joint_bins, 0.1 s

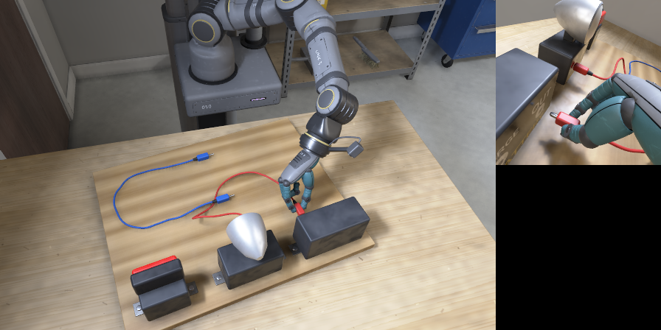R joints -58 65 -71 75 22 52 99, 628 74 54, 43 5 -90, 12 -99 0, 2, tips 13 29 104, 14 51 105, 6 37 55. Torso joints 493. Base. Camera 1035 -146 718, -62 17 -77, 24 97 2

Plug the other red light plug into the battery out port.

129 128 128 126 128 129 128 0 128 128 128 128 128 128 128 128 128 128 128 128 128
